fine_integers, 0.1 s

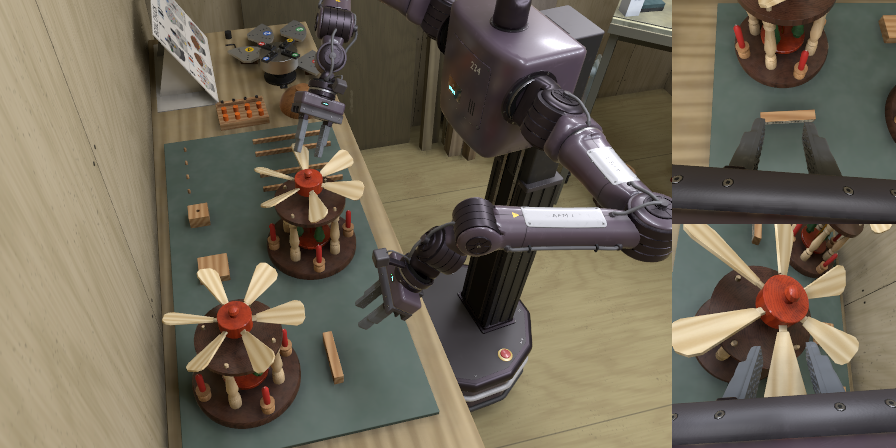R 495 -42 255, 45 53 -72, 86 -6 50, 43. L 530 380 196, 59 -16 -79, -26 -96 0, 37. Base. Camera 810 978 1127, -24 -65 -72, -94 35 0
49458,-4248,25457,-19458,-21417,-11661,4316,52961,37973,19585,28660,-3819,9821,3739,0,0,0

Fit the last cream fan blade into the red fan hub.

48252,-6500,29304,-19552,-21369,-11670,7970,52915,37982,19610,28669,-3823,9825,3739,-18,3,1
